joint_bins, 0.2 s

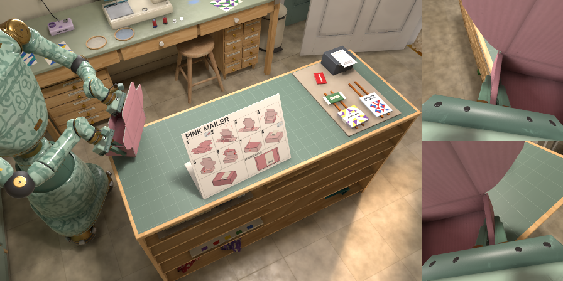R joints 62 23 -82 101 45 -93 103, 541 -51 71, 66 6 -74, 9 -100 0, 9. L joints 32 26 -45 112 36 -102 85, 523 159 71, 66 5 -75, 8 -100 0, 9. Torso joints 348. Base. Camera 1079 -760 1220, -13 57 -81, 99 16 -4

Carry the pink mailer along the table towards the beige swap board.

128 128 128 128 128 128 128 0 128 128 128 128 128 128 128 0 128 130 169 107
